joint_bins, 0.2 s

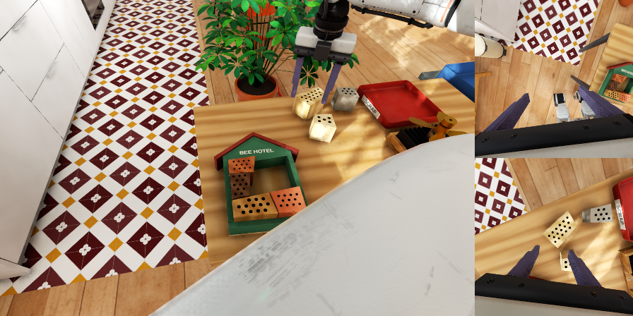R joints 99 70 -104 76 -85 85 59, 470 -514 860, -1 2 -100, -81 -59 0, 74. L joints 127 30 -100 83 -60 103 -127, 461 158 1112, 0 0 -100, 0 -100 0, 128. Torso joints 305. Base. Head -34 52. Camera 132 -42 1267, 51 -35 -79, -56 -83 0

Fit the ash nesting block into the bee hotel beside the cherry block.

127 117 122 90 136 125 175 147 128 128 128 128 128 128 128 255 128 128 128 128 128 128
